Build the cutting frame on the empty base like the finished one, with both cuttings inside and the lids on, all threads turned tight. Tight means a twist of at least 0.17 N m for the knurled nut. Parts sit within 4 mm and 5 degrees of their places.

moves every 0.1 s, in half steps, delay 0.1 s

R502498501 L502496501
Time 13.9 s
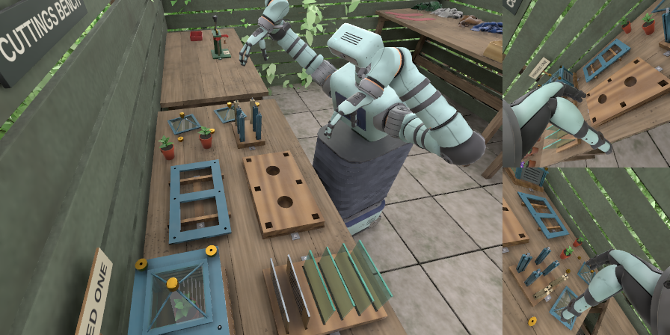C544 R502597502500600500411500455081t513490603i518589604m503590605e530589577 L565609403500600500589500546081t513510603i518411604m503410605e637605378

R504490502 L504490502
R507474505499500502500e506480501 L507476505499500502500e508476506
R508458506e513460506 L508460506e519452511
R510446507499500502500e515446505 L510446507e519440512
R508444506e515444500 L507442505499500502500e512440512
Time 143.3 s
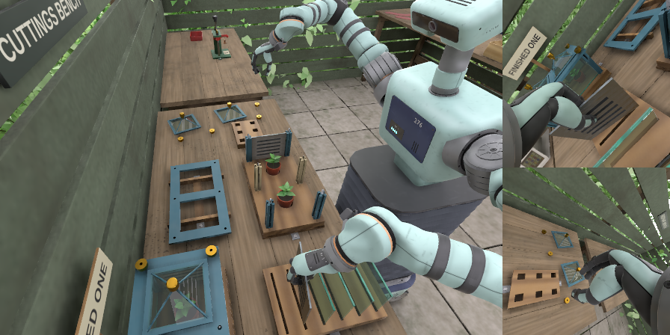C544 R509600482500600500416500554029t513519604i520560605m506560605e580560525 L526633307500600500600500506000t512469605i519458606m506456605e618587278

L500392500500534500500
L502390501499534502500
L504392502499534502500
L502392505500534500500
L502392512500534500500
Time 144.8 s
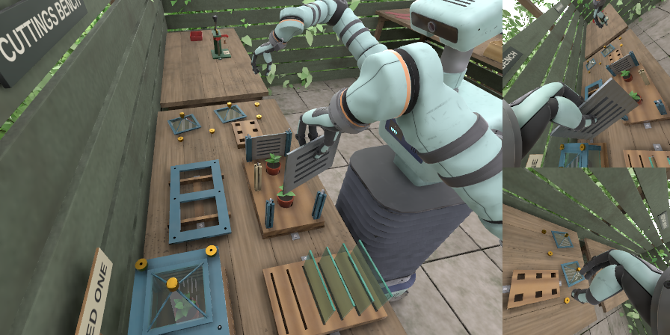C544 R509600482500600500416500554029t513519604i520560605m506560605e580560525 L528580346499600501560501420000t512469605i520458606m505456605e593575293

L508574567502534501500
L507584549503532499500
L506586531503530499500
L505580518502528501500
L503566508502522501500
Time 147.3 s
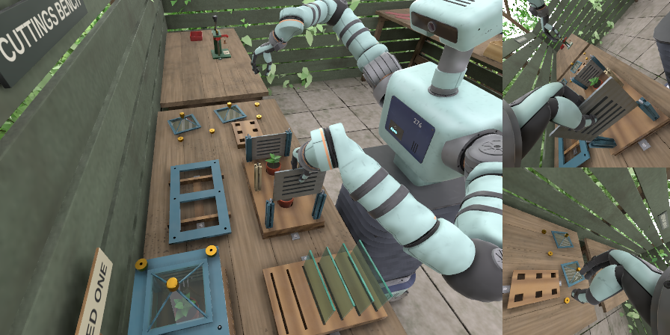C544 R509600482500600500416500554029t513519604i520560605m506560605e580560525 L530617362497600501529501404000t513469605i520457606m505456605e587597293

L504514502
L502512501
hold
L503498499
hold
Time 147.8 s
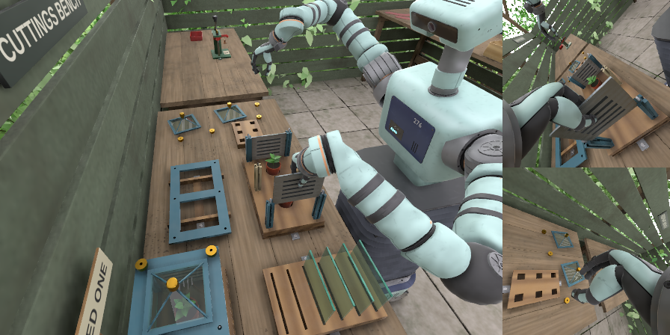C544 R509600482500600500416500554029t513519604i520560605m506560605e580560525 L530620362498600501528501404000t513469604i520457606m505456605e587599293

hold
hold
L503514499
L503534499
L503546499
L503554499
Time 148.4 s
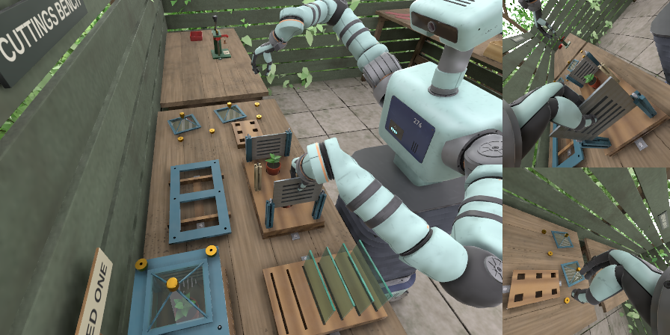C544 R509600482500600500416500554029t513519604i520560605m506560605e580560525 L530627362498600501528501404000t513469604i520457606m505456605e588603292

L503558499
L504556502
L504548502
L503540499
L503528499
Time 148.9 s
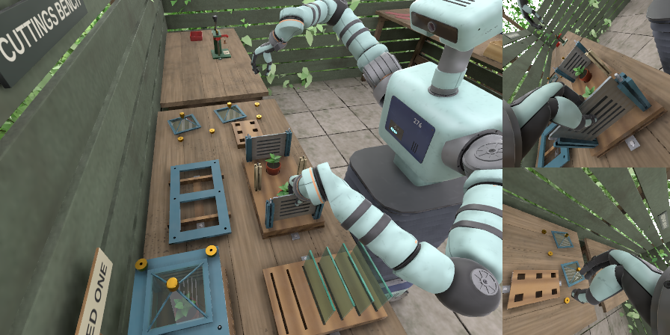C544 R509600482500600500416500554029t513519604i520560605m506560605e580560525 L530642362498600501528501404000t513469604i520457606m505456605e590612292

L503518499
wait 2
L502496501
hold
L503498499t501493499i500501500m500503499
L503496499t500498500m500501500
L503494499t500501500i500499500m500499500
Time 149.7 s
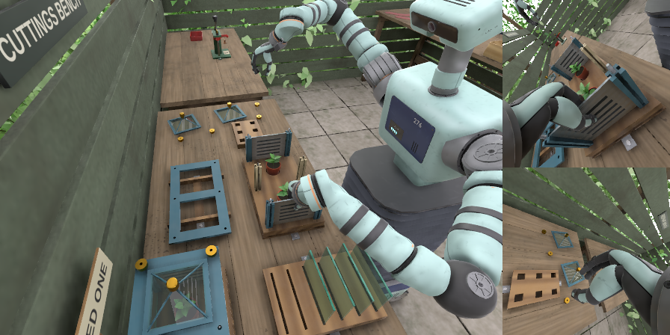C544 R509600482500600500416500554029t513519604i520560605m506560605e580560525 L530645362498600501528501404000t513469605i520456606m506456605e590613292

L502494501t500501499
L502488501t500502499i500498500m500498499
L503472499t500502500i500497501m500497500
L503454499t500506500i499493500m500494500
L503446499500496500500i499491499m500493500
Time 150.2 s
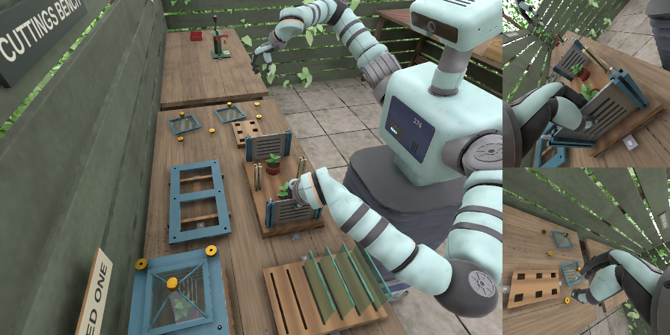C544 R508600482500600500416500554029t513519604i520560605m506560605e580560525 L530641362498600501528501404006t512472604i520453607m506453605e589610292

L503444499500488500500t501500500i500496499m500498500
L504446491500478500500t500503500i501494499m500495500
L504450480500468500500t500502500
L506466466500464500500t500502500
L509482454500464500500
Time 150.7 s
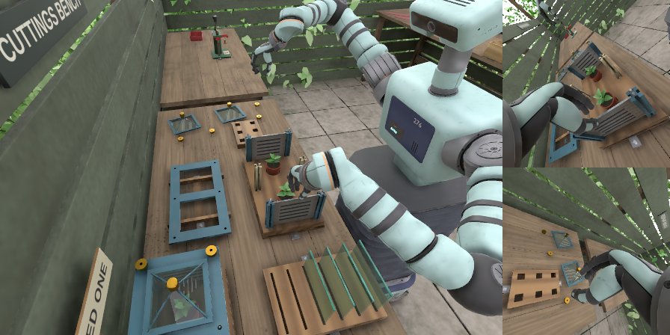C544 R508600482500600500416500554029t513519604i520560605m506560605e580560525 L530627359497600500547501412019t512477604i520445605m506445605e593601288

L510492448501464498500
L509498445501464498500
L508500447500464500500
L510500448500464500500
L510500448500464500500
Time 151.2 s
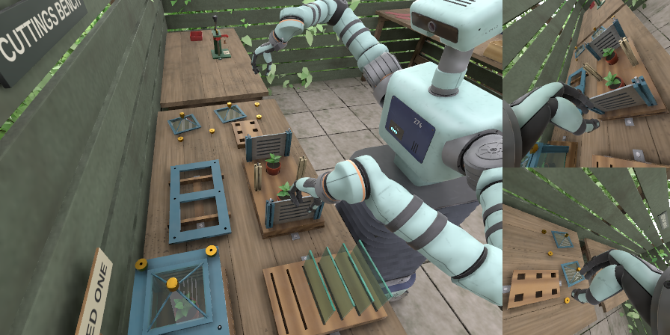C544 R509600482500600500416500554029t513519604i520560605m506560605e580560525 L532627343498600500577501436020t513477605i520444605m506444605e606596282

L510502448498464499500
L510500448498464499500
L510500448501464498500
L508502447501464498500
L508500447500464500500
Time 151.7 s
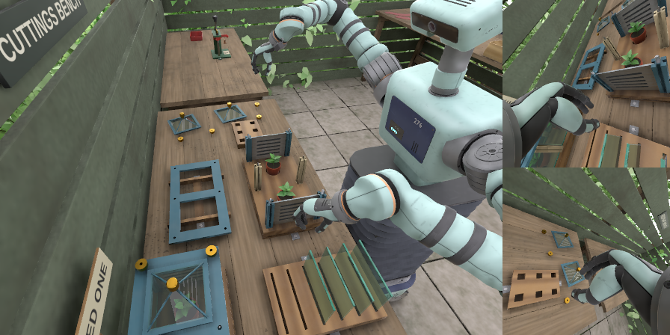C544 R509600482500600500416500554029t513519604i520560605m506560605e580560525 L534628329500600500593500463020t513477605i520444605m506444605e617591278

L510500448500462500500
L510502448500462500500
L509506449500464500500
L508512451500464500500
L507522459500466500500
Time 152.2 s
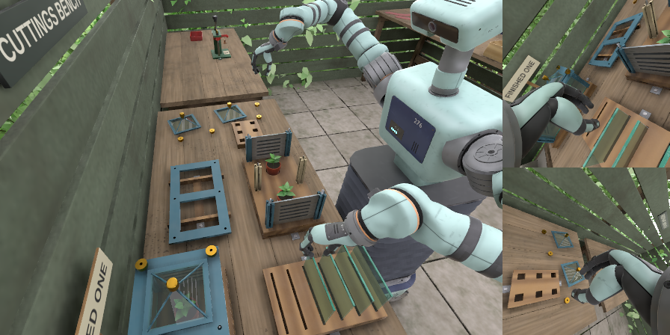C544 R509600482500600500416500554029t513519604i520560605m506560605e580560525 L536630313500600500600500501020t513477605i520444605m506444605e625587277

L506528472498468499500
L505526485498476499500
L503520497500486500500
L502510501
hold
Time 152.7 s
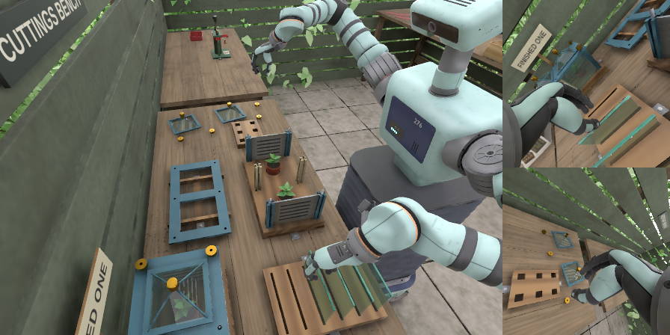C544 R509600482500600500416500554029t513519604i520560605m506560605e580560525 L537637309500600500598500520020t513477605i520444605m506444605e625589277

hold
hold
L507510503
L512524503499500502500
L508534501
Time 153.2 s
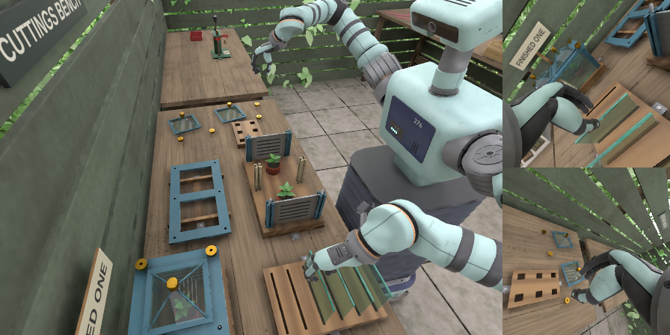C544 R509600482500600500416500554029t513519604i520560605m506560605e580560525 L538641309499600500598501520020t513477605i520444605m506444605e626589277

L504538500t500497500i500502500m500502500
L500538500t500496499i500501500m500501500
L498536499t501492498i499502499m500503499
L497528501t500499500i500499500m500499500
L498520499t500498500i500501500m500501500
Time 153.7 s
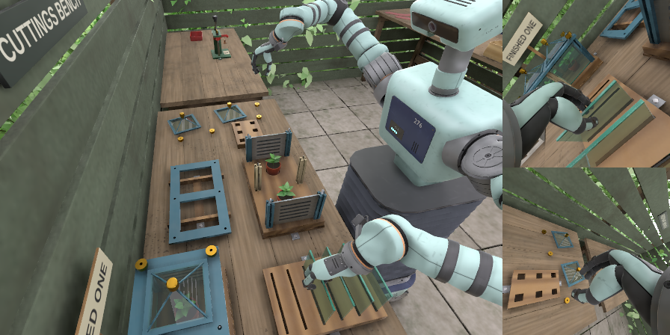C544 R509600482500600500416500554029t513519604i520560605m506560605e580560525 L537650309500600500598500520013t513471603i520446605m506446604e624594276

L500510500t500497499i500502500m500502500
hold
Lt500503501i500499501m500499501
Lt500500501i500499500m499500500
Lt500503501i500501500m500501500
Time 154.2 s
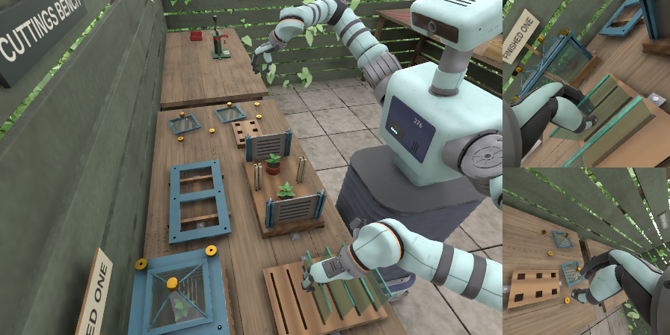C544 R509600482500600500416500554029t513519604i520560605m506560605e580560525 L537652309500600500598500520012t513471604i520446605m505447605e624595276

Lt500497500i500505500m500505500
Li500504500
Li500504500m500504500
Lt500497500i500505500m500505500
Lm500505500
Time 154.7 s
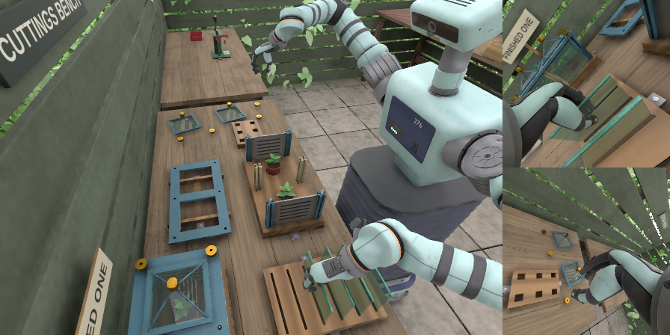C544 R509600482500600500416500554029t513519604i520560605m506560605e580560525 L537652309500600500598500520004t513469604i520452605m505453605e624595276

Lt500497500i500505500m500505500
Lt500501500m500501500
Lt500496499i500501499m500502499
Lt500493498i499501499m500502498
hold
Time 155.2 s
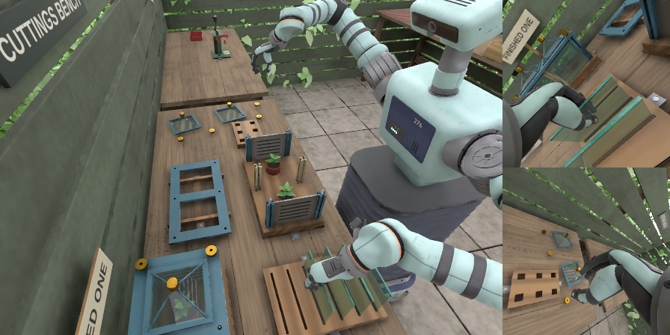C544 R509600482500600500416500554029t513519604i520560605m506560605e580560525 L537652309500600500598500520001t513468604i520454605m506455605e624595276

Lt501492498i499503499m500503499
Lt501493498
Lm499504498
L502494501
L502474501
L502452501
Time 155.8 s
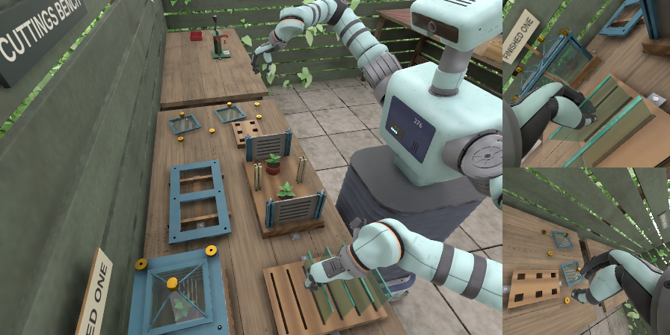C544 R509600482500600500416500554029t513519604i520560605m506560605e580560525 L537651309500600500598500520000t513467604i520454605m505455605e624594276

L501436503
L499426506
L498414514
L493402525
L485404544
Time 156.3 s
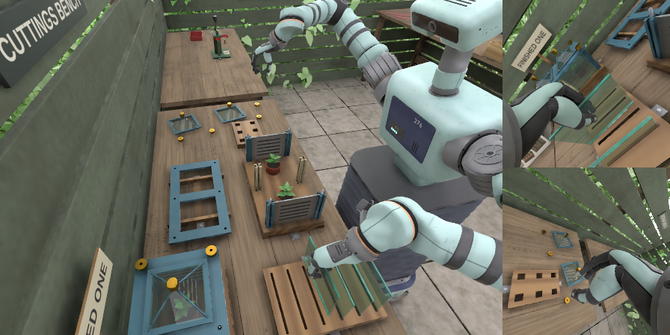C544 R509600482500600500416500554029t513519604i520560605m506560605e580560525 L536631311499600500598501520000t513467604i520454605m505455605e623587277

L479414563499500502500
L475428578
L470442589
L467460597
L467474601
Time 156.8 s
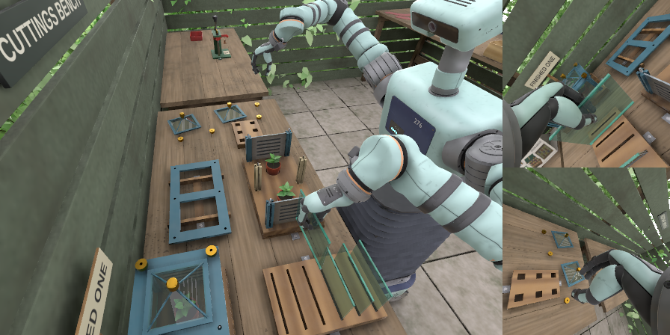C544 R509600482500600500416500554029t513519604i520560605m506560605e580560525 L529612331499600499598501520000t513467604i520454605m505455605e601584285

L466482603
L466488603499500502500
L466490603
L466492603501500503500
L467492601
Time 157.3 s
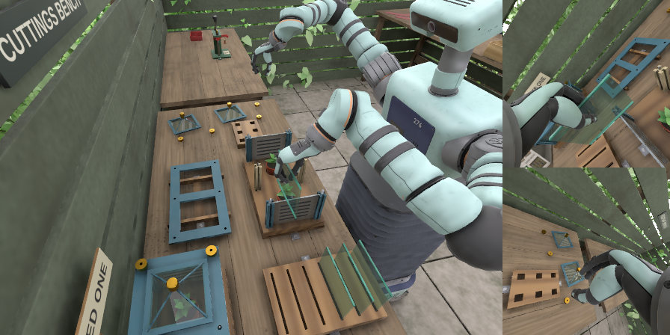C544 R508600482500600500416500554029t513519604i520560605m506560605e580560525 L519609360499600498598501520000t513467604i520454605m505455605e578580305

L467492601501500503500
L465492600
L465492600501500503500
L464492602
L465492600
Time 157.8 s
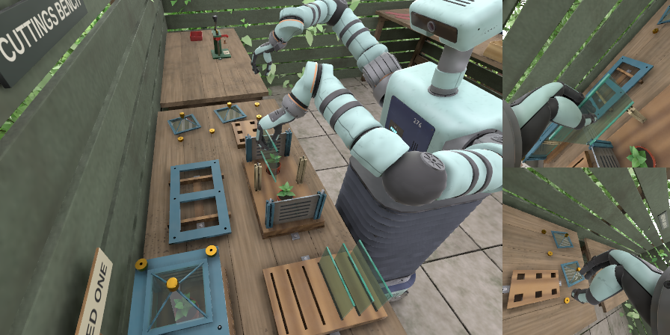C544 R508600482500600500416500554029t513519604i520560605m506560605e580560525 L508607389498600498598502521000t513467604i520454605m505455605e565576331

L468496593503500503500
L474502580
L482516557501500503500
L487530536
L494530515
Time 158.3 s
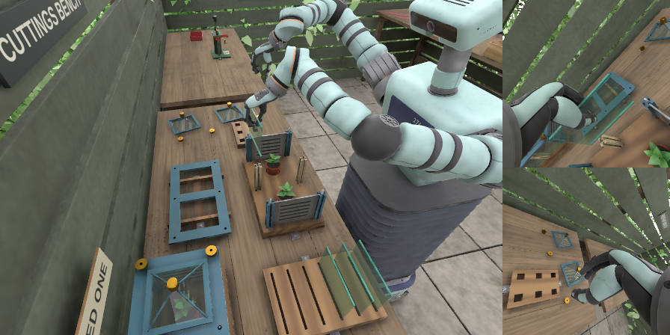C544 R509600483500600500416500554029t513519604i520560605m506560605e580560525 L501610411497600498598503521000t513467604i520454605m505455605e561578353

L499524502
L502512496
L503500497t499494498m500503499
hold
hold
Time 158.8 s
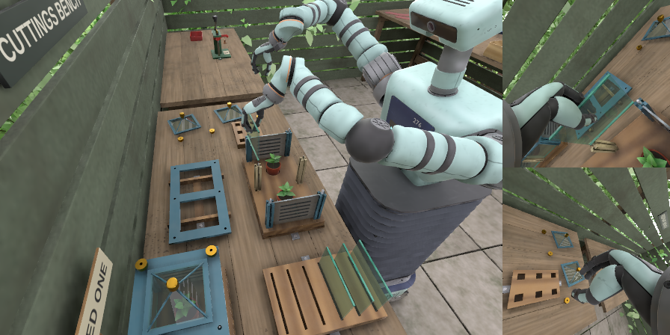C544 R508600482500600500416500554029t513519604i520560605m506560605e580560525 L500614413497600498598504521000t513467604i520454605m505455605e561580353

hold
hold
L504496495
L504496495
hold
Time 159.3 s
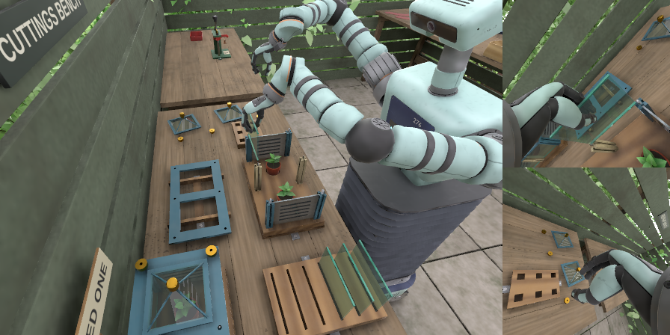C544 R508600482500600500416500554029t513519604i520560605m506560605e580560525 L500614412497600499598504521000t512467604i520454605m505454606e561580352

L503496497
hold
hold
L503502499
L503506499500502500500
L503512499t501494498m500504498
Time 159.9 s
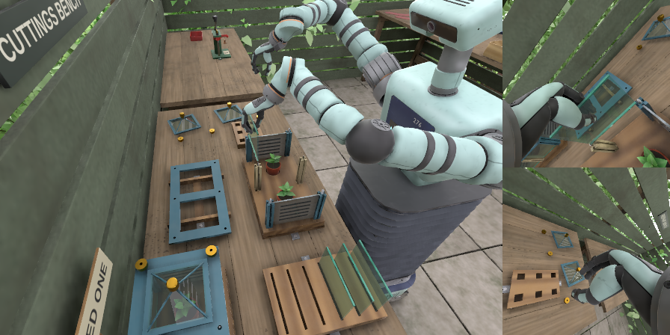C544 R508600482500600500416500554029t513519604i520560605m506560605e580560525 L500616412497600499598503520000t512467604i520454605m505454606e561581352

L502516496
L503518497
L503516497
hold
L503500499
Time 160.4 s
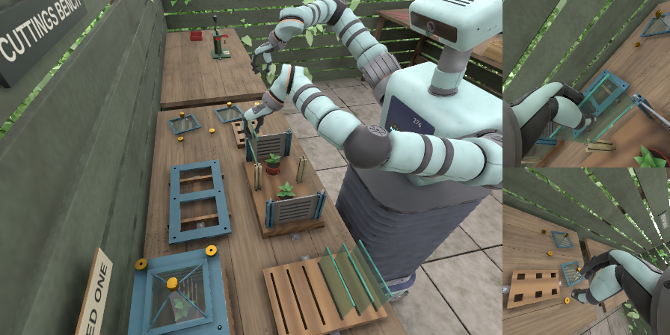C544 R508600482500600500416500554029t513519604i520560605m506560605e580560525 L500620412497600499598504520000t513467604i520454605m506455605e560584351

hold
hold
L503514497
L503532497
L503546499
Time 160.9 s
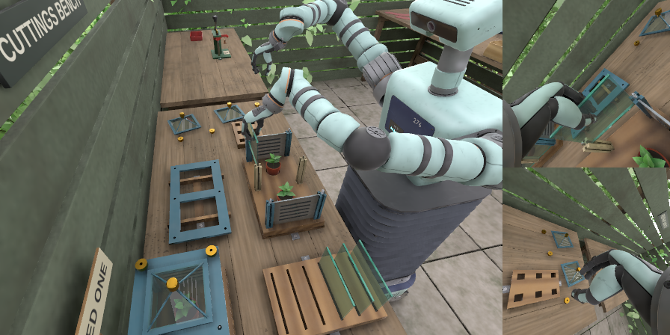C544 R509600482500600500416500554029t513519604i520560605m506560605e580560525 L500624412497600498598503520000t513467604i520454605m506455605e560586351

L503554499
L503556499
L504556500
L505550498
L503540497
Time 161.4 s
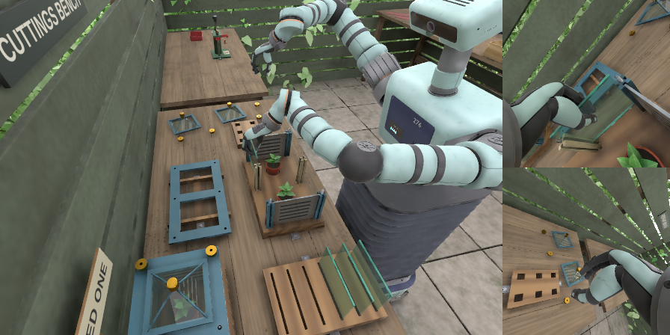C544 R508600482500600500416500554029t513519604i520560605m506560605e580560525 L500640412497600498598503520000t513467604i520454605m506455605e559595351

L501528498
L503516499
L503508497
L503500497
hold
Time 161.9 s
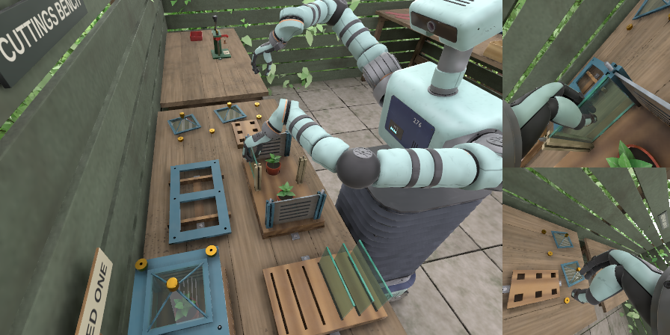C544 R509600482500600500416500554029t513519604i520560605m506560605e580560525 L500645412497600499598504520000t513467604i520455605m506455605e559598351

hold
Lt501495498i500502499m499503499
L503496499t500498500i500501500m500501500
L503492499t500501500i500499500m500499500
L503488499t500501500i500499500m500499500
L503468499t500502500i500498500m500498500
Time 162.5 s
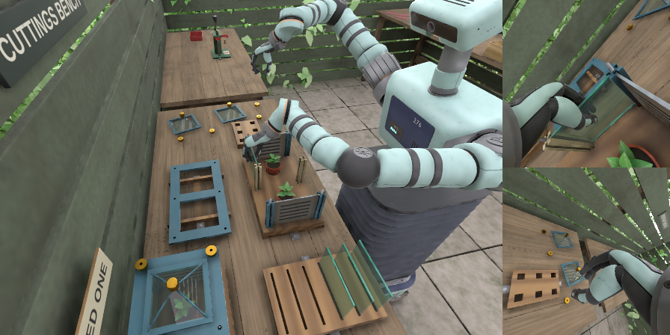C544 R508600482500600500416500554029t513519604i520560605m506560605e580560525 L500644412497600498598504520003t513469605i520454605m506454606e559597351

L503444497t500499500i499500500m500500499
L507422490t500502500i500497500m500497500
L514414478t500508500i500492500m500491500
L528438447t500507500
L541468415501500498500
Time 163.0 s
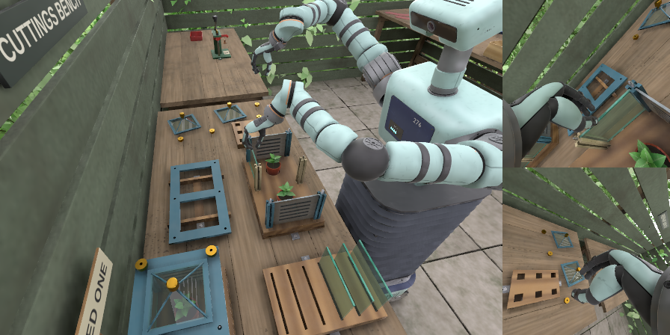C544 R509600483500600500416500554029t513519604i520560605m506560605e580560525 L502627407496600499598504520016t513475605i520447605m506446605e560588344

L547488401t500502500
L550496400
L550500400
L550500400
L550500400e551508407
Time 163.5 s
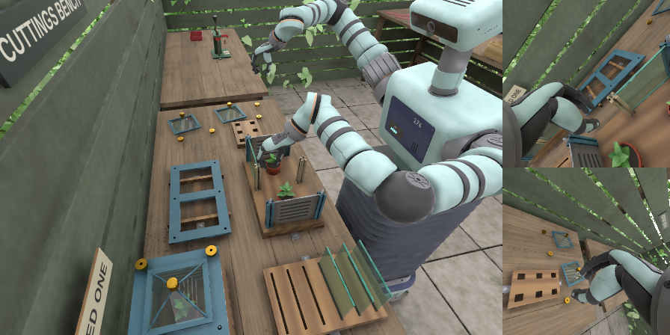C544 R509600482500600500416500554029t513519604i520560605m506560605e580560525 L515626379496600499598504520020t513477605i520445605m506444605e569586315

L550500400500500496500e561508409
L550500400e567510416
L550498400e575506422
L551500398
L550500400
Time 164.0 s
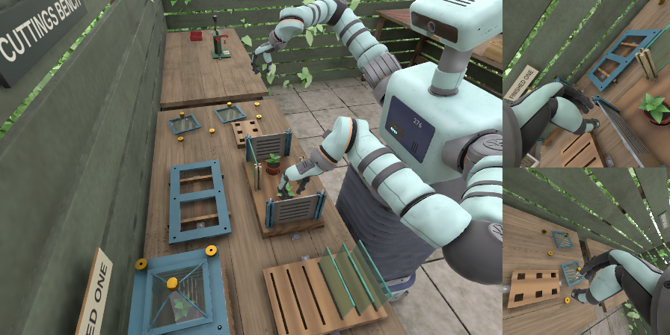C544 R509600482500600500416500554029t513519604i520560605m506560605e580560525 L528626352498600499598502520020t513477605i520445605m506444605e590587291

L550500400501498498500
L548500399
L549500401
L548500403499500497500
L543508412
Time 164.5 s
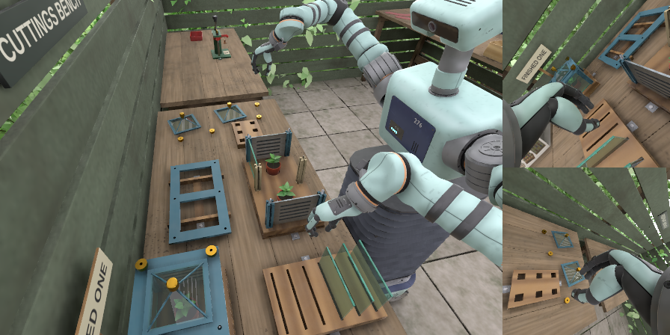C544 R509600482500600500416500554029t513519604i520560605m506560605e580560525 L542627324499600500598501520020t513477605i520445605m506444605e621583278

L537520425501500498500
L528532447
L515540470
L508534486
L503524497
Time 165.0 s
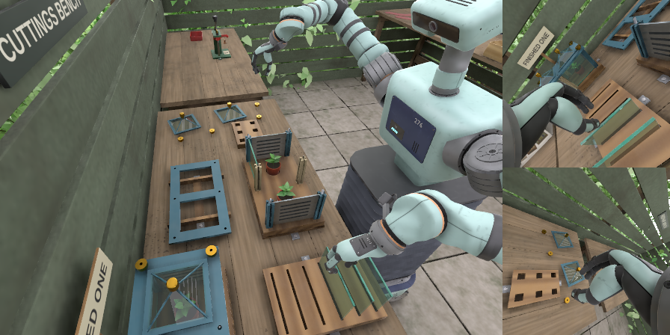C544 R509600482500600500416500554029t513519604i520560605m506560605e580560525 L548635311499600500598501520020t513477605i520445605m506444605e635580278

L502512501
hold
hold
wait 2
L501496503
hold
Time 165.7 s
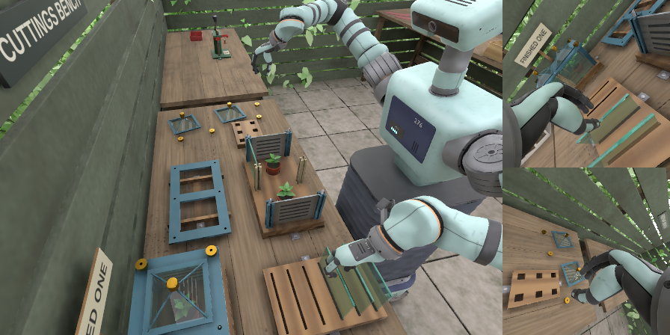C544 R509600482500600500416500554029t513519604i520560605m506560605e580560525 L548637311499600500598500520020t513477605i520445605m506444605e634581278

L501498503
hold
hold
hold
L506510501
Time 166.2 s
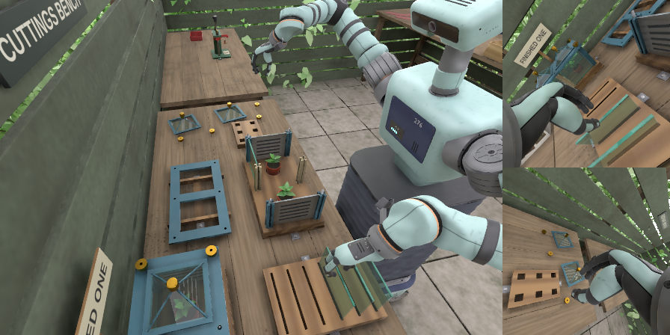C544 R509600482500600500416500554029t513519604i520560605m506560605e580560525 L548637312499600500598500520020t513477605i520445605m506444605e634581278

L511526500499502497500t500497500i500503500m500503500
L507540499t500495499i500502499m500502499
L501550498500500500500t500498500i500502500m500502500
L498548499m500501500
L497538501m500501500
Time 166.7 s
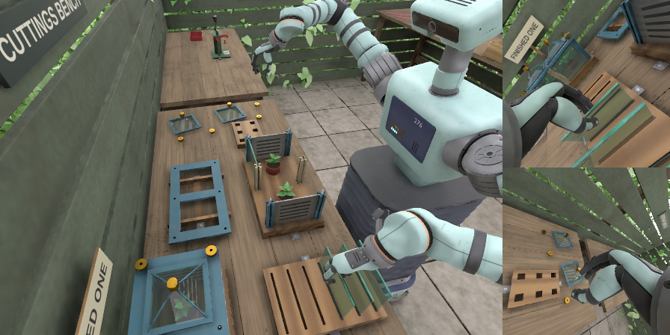C544 R509600482500600500416500554029t513519604i520560605m506560605e580560525 L548650311501600500598499520015t513474605i520447605m506447605e632586277

L499520502
hold
hold
Lt500497500i500503500m500503500
Lt500495500i500505500m500505500
Lt500495500i500506500
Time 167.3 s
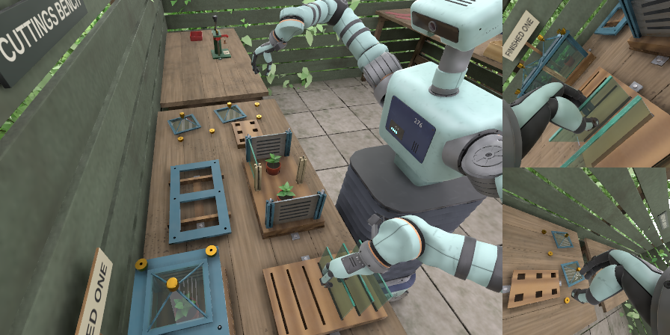C544 R509600482500600500416500554029t513519604i520560605m506560605e580560525 L548652312500600500598500520010t513472605i520450606m506449605e631587277

Lt500495500i500506500m500505500
Lt500495500i500506500m500505500
Lt500495500i500505500m500505500
Lt500498499i500503499m500501500
Lt501493497i499504498m499501498
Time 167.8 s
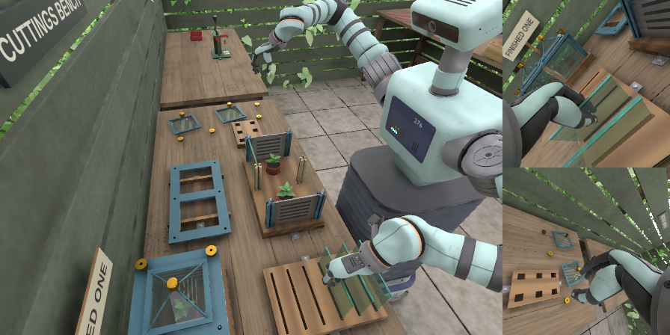C544 R509600482500600500416500554029t513519604i520560605m506560605e580560525 L548652312500600500598500520001t513469605i520455606m506455606e631587277

Lt501491497i499504498m499502498
Lt501490497i499502499
Lt501491498
Lt501491497
hold
L503494499
L502474501
